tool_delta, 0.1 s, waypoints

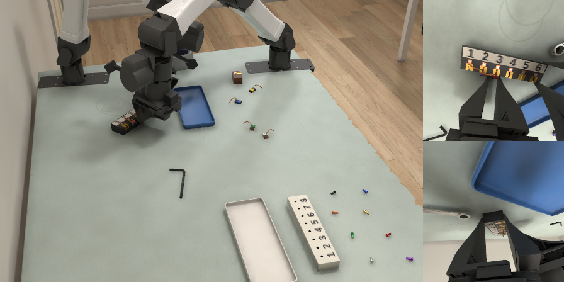R -158 709 1193, -31 83 -46, 82 -1 -58, 39. L -187 705 1102, -14 99 9, 56 0 83, 17. Camera 731, -1 58 82, 100 2 0

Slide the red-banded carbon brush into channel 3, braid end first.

R500501500499500499496 L500499499499500500500
